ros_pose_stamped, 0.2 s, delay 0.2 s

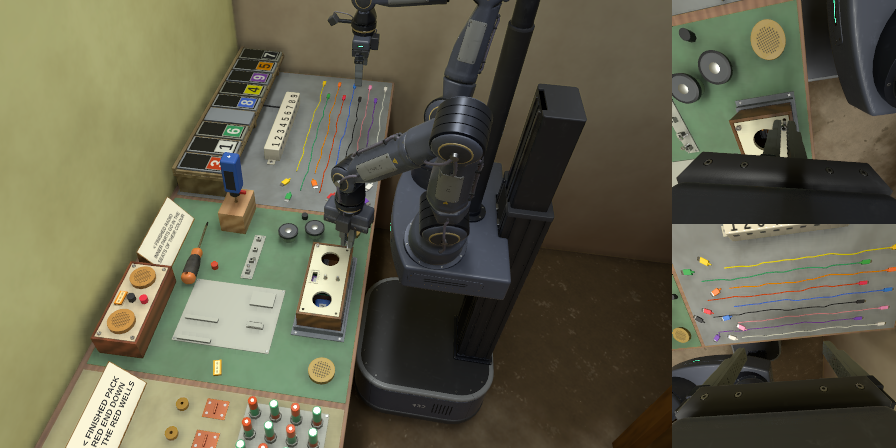R 323 -307 1092, 0 0 -100, 0 -100 0, 110. L 278 209 922, 0 0 -100, -97 24 0, 8. Base. Camera 177 1069 1890, 10 -68 -72, -99 -17 2
right_pose: {position: {x: 0.3226, y: -0.3067, z: 1.0925}, orientation: {x: -1.000, y: 0.000, z: 0.001, w: 0.000}}
right_gripper: {position: 0.1100}
left_pose: {position: {x: 0.2780, y: 0.2094, z: 0.9222}, orientation: {x: -0.618, y: 0.786, z: -0.001, w: 0.001}}
left_gripper: {position: 0.0079}
base: {forward: 0.0000, left: 0.0000, turn_left: 0.000}

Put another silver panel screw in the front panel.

right_pose: {position: {x: 0.3225, y: -0.3067, z: 1.0925}, orientation: {x: -1.000, y: 0.000, z: 0.001, w: 0.001}}
left_pose: {position: {x: 0.2780, y: 0.2098, z: 0.9194}, orientation: {x: -0.618, y: 0.786, z: -0.001, w: 0.001}}
left_gripper: {position: 0.0000}
base: {forward: -0.0002, left: 0.0001, turn_left: 0.000}
